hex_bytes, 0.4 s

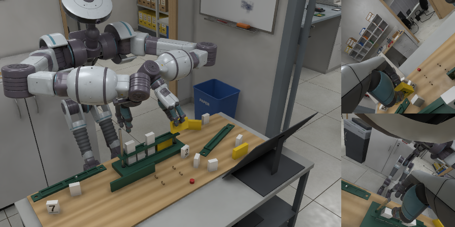R -196 748 1166, 0 100 -2, -52 2 86, 30, tips 21 32 153, 30 83 154, 6 83 154. L 17 773 1247, 31 95 3, -58 17 79, 14, tips 21 -39 153, 30 -74 154, 6 -75 153. Base. Camera 988, 0 51 86, 100 0 0

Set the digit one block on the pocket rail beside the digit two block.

CB575C75D85E7ED924B8F8008008008008008008008008009A1AC87368927C17B4FF9800800800800800800800800800800800800
